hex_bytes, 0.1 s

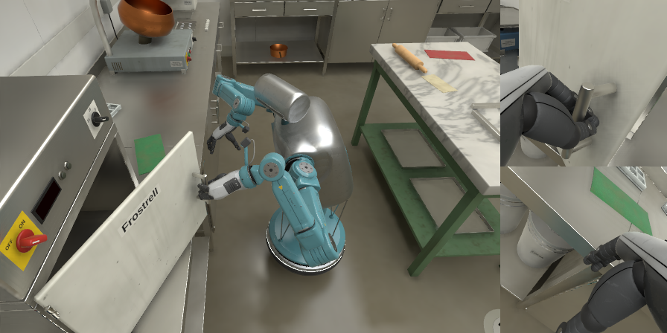R -112 827 959, 10 99 0, -99 10 -4, 96, tips 15 -12 123, 21 106 124, 4 106 125. L -141 648 584, -66 57 50, 60 0 80, 0, tips 15 -45 122, 21 -51 126, 6 -50 124. Camera 1749, 0 70 72, 100 1 0

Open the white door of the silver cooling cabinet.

80080080080080080000080080080080080080080080080075B81D71180E8027F9FF8800800800800800800800800800
